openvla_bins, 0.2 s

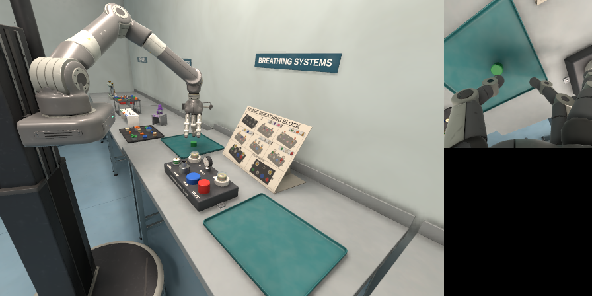R -154 -94 1149, -4 94 35, 5 35 -94, 52, tips 0 -41 176, 30 125 157, 0 35 178, -30 122 159. Base. Camera 487, 4 -92 -39

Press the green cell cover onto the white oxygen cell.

121 134 162 129 111 120 56 128 132 127 128 126 130 128 122 126 128 126 129 128 128 128
